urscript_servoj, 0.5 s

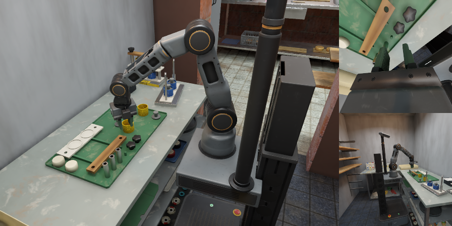R joints -16 11 117 -7 49 65, 439 91 962, 6 -7 -100, -70 -71 1, 34. Torso joints 466. Base. Camera -45 834 1575, 30 -78 -55, -94 -34 -2
servoj([-0.2775, 0.1933, 2.0482, -0.1172, 0.8638, 1.1325])
rq_move(162)
set_torso([0.466])
set_base([0.000, 0.000, 0.0000])

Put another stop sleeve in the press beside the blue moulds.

servoj([-0.6413, 0.3696, 1.9193, -0.5080, 0.9136, 1.8803])
set_base([0.000, 0.000, 0.0001])
